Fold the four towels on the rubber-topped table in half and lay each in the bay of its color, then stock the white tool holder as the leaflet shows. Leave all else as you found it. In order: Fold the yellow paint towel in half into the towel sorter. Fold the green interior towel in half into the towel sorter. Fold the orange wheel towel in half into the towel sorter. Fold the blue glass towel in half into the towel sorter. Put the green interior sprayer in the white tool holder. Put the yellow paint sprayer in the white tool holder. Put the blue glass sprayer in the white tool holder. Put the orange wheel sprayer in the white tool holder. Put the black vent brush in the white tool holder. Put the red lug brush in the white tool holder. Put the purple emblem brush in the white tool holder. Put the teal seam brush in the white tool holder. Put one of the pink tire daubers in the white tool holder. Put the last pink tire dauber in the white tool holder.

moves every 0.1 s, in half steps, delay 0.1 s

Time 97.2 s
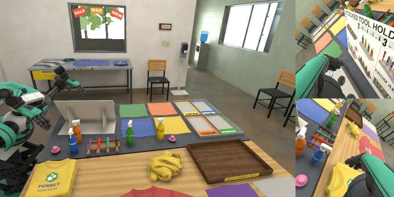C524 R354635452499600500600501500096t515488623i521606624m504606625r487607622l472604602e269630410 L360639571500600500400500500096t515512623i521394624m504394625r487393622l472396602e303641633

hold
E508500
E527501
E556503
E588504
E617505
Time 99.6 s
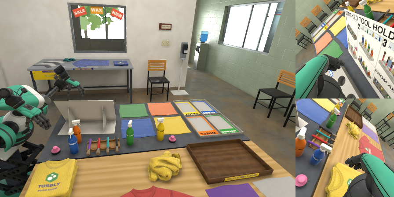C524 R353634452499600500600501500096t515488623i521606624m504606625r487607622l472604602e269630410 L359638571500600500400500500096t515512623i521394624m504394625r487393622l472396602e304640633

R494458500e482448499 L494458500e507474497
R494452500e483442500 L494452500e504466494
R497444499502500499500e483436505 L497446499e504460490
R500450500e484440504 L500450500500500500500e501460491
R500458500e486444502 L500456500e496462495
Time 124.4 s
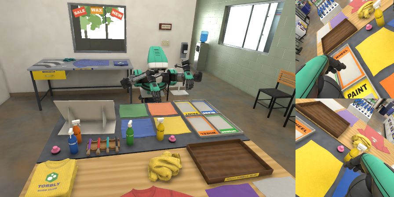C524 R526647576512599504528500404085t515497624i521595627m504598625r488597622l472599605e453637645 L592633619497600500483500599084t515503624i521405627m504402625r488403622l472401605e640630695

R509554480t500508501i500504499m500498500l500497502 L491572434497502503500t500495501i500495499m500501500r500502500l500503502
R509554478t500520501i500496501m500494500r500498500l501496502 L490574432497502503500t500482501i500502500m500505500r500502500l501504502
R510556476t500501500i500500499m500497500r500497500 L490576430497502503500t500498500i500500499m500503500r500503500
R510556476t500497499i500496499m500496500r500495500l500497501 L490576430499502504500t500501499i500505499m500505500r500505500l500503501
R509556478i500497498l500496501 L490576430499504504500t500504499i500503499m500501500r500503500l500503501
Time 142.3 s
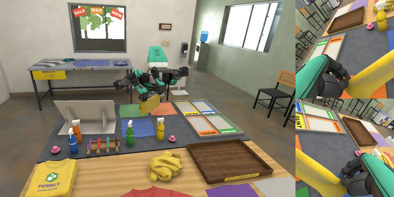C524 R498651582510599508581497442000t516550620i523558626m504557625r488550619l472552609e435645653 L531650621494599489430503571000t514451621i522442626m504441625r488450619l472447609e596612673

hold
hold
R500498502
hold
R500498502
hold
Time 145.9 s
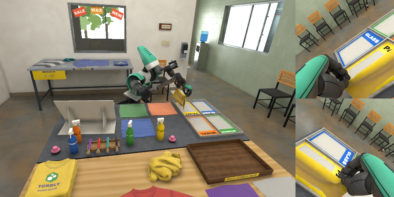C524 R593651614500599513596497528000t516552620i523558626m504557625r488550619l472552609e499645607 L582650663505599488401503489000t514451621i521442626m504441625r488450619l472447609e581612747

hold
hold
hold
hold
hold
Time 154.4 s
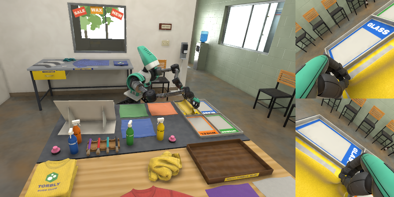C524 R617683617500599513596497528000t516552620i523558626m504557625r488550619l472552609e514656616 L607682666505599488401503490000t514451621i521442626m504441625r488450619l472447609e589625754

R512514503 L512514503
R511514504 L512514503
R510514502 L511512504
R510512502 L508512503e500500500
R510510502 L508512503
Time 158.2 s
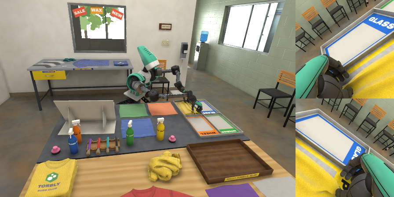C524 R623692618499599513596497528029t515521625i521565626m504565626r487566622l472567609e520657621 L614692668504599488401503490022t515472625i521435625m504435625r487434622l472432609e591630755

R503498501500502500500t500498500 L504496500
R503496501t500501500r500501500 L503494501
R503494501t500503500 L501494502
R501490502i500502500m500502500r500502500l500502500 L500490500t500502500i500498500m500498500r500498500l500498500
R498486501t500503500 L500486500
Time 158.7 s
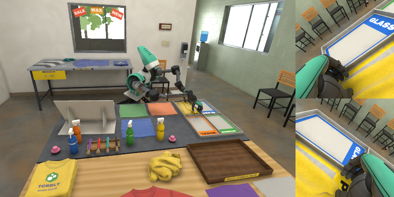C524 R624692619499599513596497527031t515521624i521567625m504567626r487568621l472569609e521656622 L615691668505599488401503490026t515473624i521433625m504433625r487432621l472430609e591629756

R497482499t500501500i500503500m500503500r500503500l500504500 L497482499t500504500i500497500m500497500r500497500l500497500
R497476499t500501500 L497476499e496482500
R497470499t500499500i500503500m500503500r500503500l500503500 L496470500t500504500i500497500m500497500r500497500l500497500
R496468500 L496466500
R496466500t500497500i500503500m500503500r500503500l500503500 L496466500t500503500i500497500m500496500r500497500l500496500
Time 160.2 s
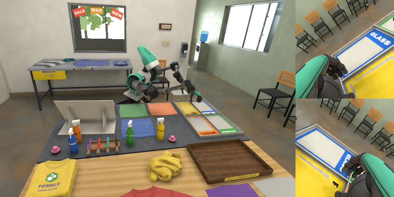C524 R616666617500599513596497527047t515516624i521578625m504578626r487578621l473581609e517647617 L606665666505599488401503490047t515484624i521422625m504422625r487422621l473420609e587617755

R488480499 L490480498
R493488499 L493488499
hold
hold
hold
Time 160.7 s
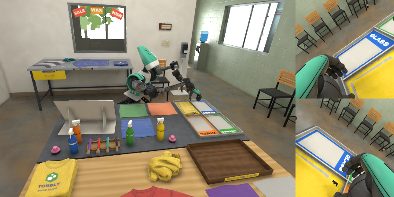C524 R614662616500599513596497527050t515515624i521579625m504580626r487580621l472582609e516646616 L605661666505599488401504490049t515485624i521421625m504420625r487420621l472419609e586616755

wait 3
R499500503
hold
R500500500
hold
hold
R498502501
R496508500499500503500
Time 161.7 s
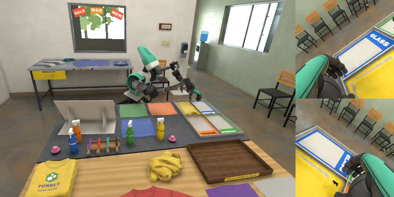C524 R614663617499599513596497527050t515515624i521579625m504580626r487580621l472582609e516646616 L605661666505599488401503490049t515485624i521421625m504420625r487420621l472419609e586616755

R494516496e493500494
R492524497498502505500
R489530496497502508500
R488534497497502508500
R489538494497502508500
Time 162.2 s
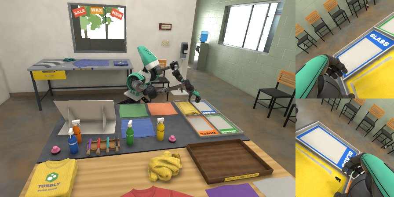C524 R612668616495599512596501527050t515515624i521579625m504580626r487580621l472582609e515647615 L605661666505599488401503490049t515485624i521421625m504420625r487420621l472419609e586616755

R487540495498502510500
R488540497498502510500
R488542497497502508500
R489540496497502508500
R491534495498500505500
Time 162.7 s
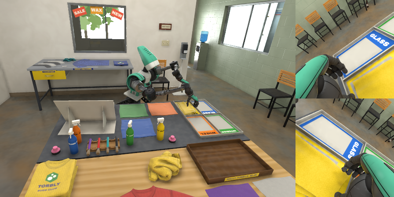C524 R609679615487599510596510525050t515515624i521579625m504580626r487580621l472582609e513651614 L605661666505599488401503490049t515485624i521421625m504420625r487420621l472419609e586616755

R493530499499500503500
R496526500499500503500
R498520501
R501516502
R503512501
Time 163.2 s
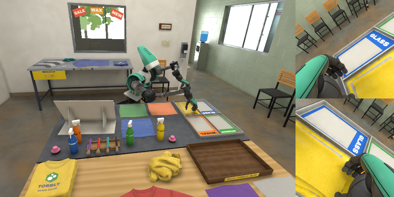C524 R607687614484598509596514524050t515515624i521579625m504580626r487580621l472582609e512654614 L605661666505599488401503490049t515485624i521421625m504420625r487420621l472419609e586616755

R504512500
R504510500
R507508501
R510506502
R511504504
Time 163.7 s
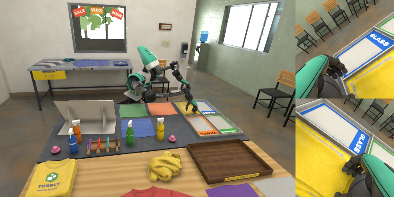C524 R608690614484598509596514524050t515515624i521579625m504580626r487580621l472582609e513656615 L605661666505599488401503490049t515485624i521421625m504420625r487420621l472419609e586616755

R515502504
R518502505
R518502505
R518500505
R515500504
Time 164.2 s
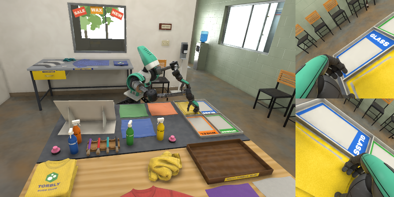C524 R613691615484598509596514524050t515515624i521579625m504580626r487580621l472582609e517655618 L605661666505599488401503490049t515485624i521421625m504420625r487420621l472419609e586616755

R513502505
R510502502
R505500502
R503500501
R503498501
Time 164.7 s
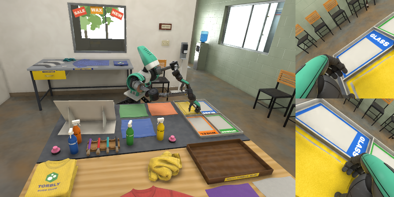C524 R616692616484598509596514524050t515515624i521579625m504580626r487580621l472582609e520654620 L605661666505599488401503490049t515485624i521421625m504420625r487420621l472419609e586616755

R503494501
R503488501
R503480501
R501474502
R500472500
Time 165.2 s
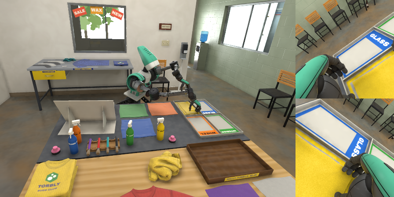C524 R617689616484598509596514524050t515515624i521579625m504580626r487580621l472582609e522653621 L605661666505599488401503490049t515485624i521421625m504420625r487420621l472419609e586616755

R500470500
R496466500e498480496
R493464499501500497500e491482491
R488460497502500495500
R482456499502498495500
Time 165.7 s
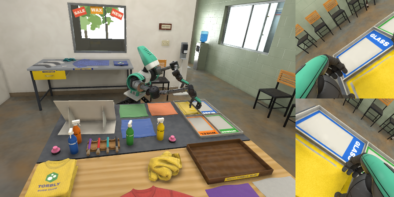C524 R616681616485598509596513524050t515515624i521579625m504580626r487580621l472582609e521649621 L605661666505599488401503490049t515485624i521421625m504420625r487420621l472419609e586616755

R477456497501498493500
R477454497503498492500
R477456497503498492500
R477458497503498492500
R477462497503498492500
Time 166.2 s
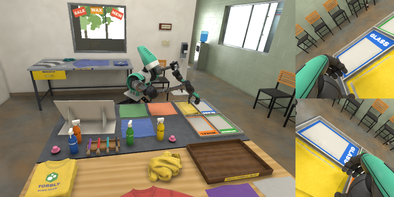C524 R611669616492599510596506526050t515515624i521579625m504580626r487580621l472582609e515647615 L605661666505599488401503490049t515485624i521421625m504420625r487420621l472419609e586616755

R481468497504498494500
R486478498503498497500
R491486500
R496492500
R498496501500500500500
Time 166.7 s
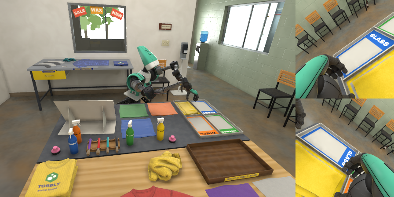C524 R607662615497599512596500527050t515515624i521579625m504580626r487580621l472582609e510647612 L605661666505599488401503490049t515485624i521421625m504420625r487420621l472419609e586616755

hold
hold
hold
B498500495
B495500486
B491500475
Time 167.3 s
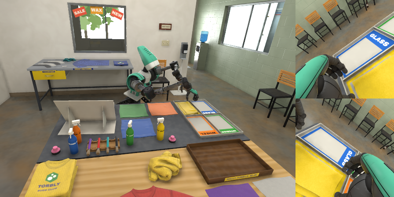C524 R606662615496599512596500527050t515515624i521579625m504580626r487580621l472582609e509647612 L604661665504599488401503490050t515485624i521421625m504420625r487420621l472419609e586616754

B488501465
B485501455
B482502446
B479502439
B477502432
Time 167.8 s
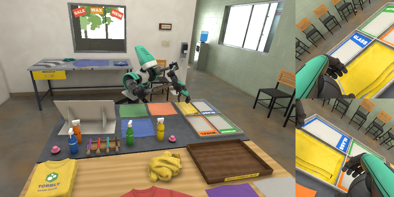C524 R581662601498599512599500513050t515515624i521579625m504580626r487580621l472582609e485647613 L587661652503599487400503505050t515485624i521421625m504420625r487420621l472419609e581616742

B475502427
B474503423
B473503421
B473503420
B473503421
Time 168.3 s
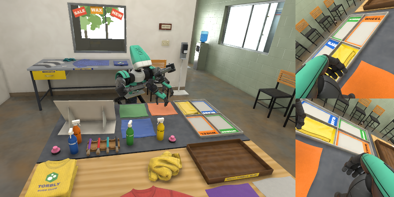C524 R530662586502599512599500485050t515515624i521579625m504580626r487580621l472582609e441647623 L549661633499599487405503532050t515485624i521421625m504420625r487420621l472419609e569616722

B474503423
B475503426
B476503431
R502500501 B478502437
B481501445
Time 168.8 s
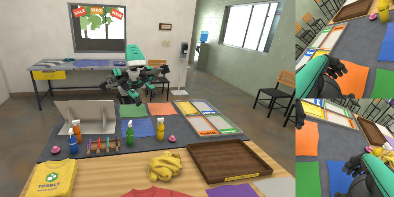C524 R475662586505599511591500458050t515515624i521579625m504580626r487580621l472582609e400647647 L506661625496599488418504557050t515485624i521421625m504420625r487420621l472419609e550616705

B485501453
B488501463
B491501473
B494500483
hold
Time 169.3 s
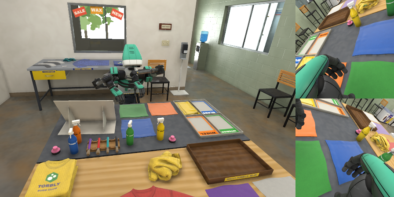C524 R444662592507599510583500444050t515515624i521579625m504580626r487580621l472582609e380647665 L481661627494599489428504570050t515485624i521421625m504420625r487420621l472419609e538616698

hold
hold
hold
hold
hold
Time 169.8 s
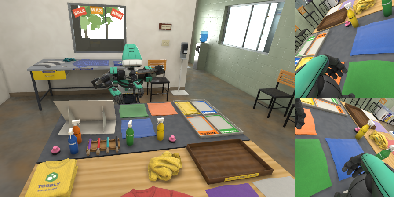C524 R442662593507599510582500443050t515515624i521579625m504580626r487580621l472582609e378647666 L480661627494599489429503571050t515485624i521421625m504420625r487420621l472419609e537616697

hold
hold
R501500502500502500500 L502500501500502500500
R501502504500504500500 L502502501500504500500
R500506508500506500500 L504506499500506500500
R501510511500508500500 L507510498500508500500
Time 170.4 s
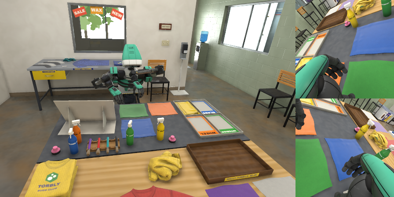C524 R442662593507599510581500442050t515515624i521579625m504580626r487580621l472582609e378647666 L480662627494599489430503572050t515485624i521421625m504420625r487420621l472419609e537616698

R503514513500512500500 L511514499500512500500
R504516516498514499500 L513516499500514500500
R505520520498516499500 L513518497500516500500
R505522522501518498500 L515520498500518500500
R505524522501520498500 L517522498500520500500
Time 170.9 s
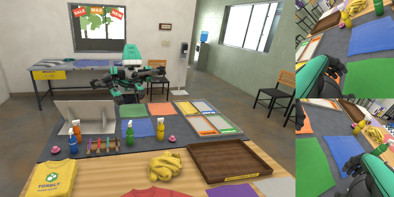C524 R443666597508599508574500433050t515515624i521579625m504580626r487580621l472582609e372651669 L483666626493599490439503579050t515485624i521421625m504420625r487420621l472419609e542618699

R504524524500520500500 L518524496501520502500
R506526524500522500500 L518526496501522502500
R506528524500522500500 L519528497500522500500
R505530526500522500500 L519528497500522500500
R505528526498522499500 L518528496500522500500e527514515
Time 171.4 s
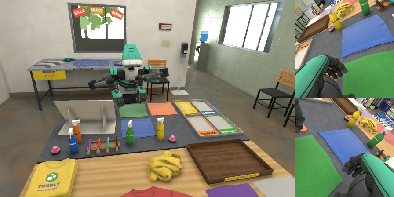C524 R445674603510599507559499419050t515515624i521579625m504580626r487580621l472582609e366654673 L487672625490599492456503590050t515485624i521421625m504420625r487420621l472419609e551623702

R506528524498522499500 L518528494500522500500e523512514
R506528524501520498500 L518528496500520500500
R506528522501520498500 L518528496499520502500
R505528522500518500500 L515526498499518502500
R505526520500516500500e495502505 L515524498500516500500
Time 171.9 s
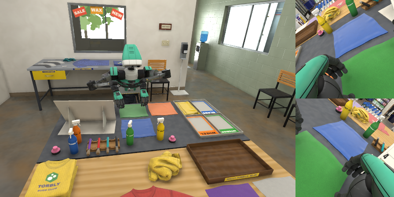C524 R446682610512599504542498409050t515515624i521579625m504580626r487580621l472582609e362657676 L492681623489599495475502597050t515485624i521421625m504420625r487420621l472419609e557628705

R504526518500514500500e495500505 L513524497500516500500
R503522513500512500500 L511522497500512500500
R503522513500510500500 L509522498500510500500
R504520509500508500500 L506520500500506500500
R501516504 L502516499500504500500
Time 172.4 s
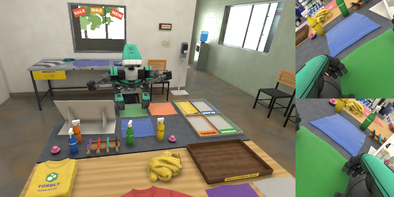C524 R448689614512599502530498405050t515515624i521579625m504580626r487580621l472582609e361658677 L495687622489599497488502599050t515485624i521421625m504420625r487420621l472419609e561632707

R501514502500502500500 L500514500
R499514502 L500512500
R499512502 L499512502
R500512500 L500512500
R500510500 L500510500
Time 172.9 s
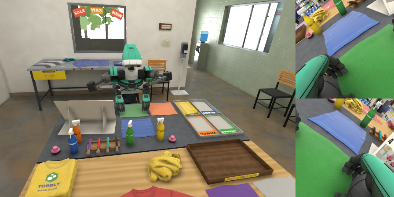C524 R448693615512599501527498404050t515515624i521579625m504580626r487580621l472582609e360660677 L496691622489599497489502599050t515485624i521421625m504420625r487420621l472419609e561634707

R500510500 L500508500
L499506502
R500504500 L499504502
hold
L500500500
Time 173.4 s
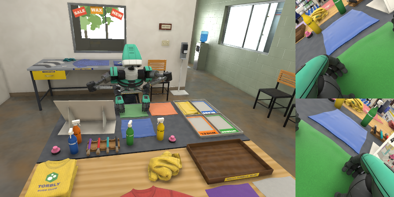C524 R448695614512599501527498404050t515515624i521579625m504580626r487580621l472582609e360661678 L496693622488599497489502599050t515485624i521421625m504420625r487420621l472419609e561635707

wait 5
R498498501 L499498502
hold
hold
hold
R500502500 L500502500
R500504500 L500504500
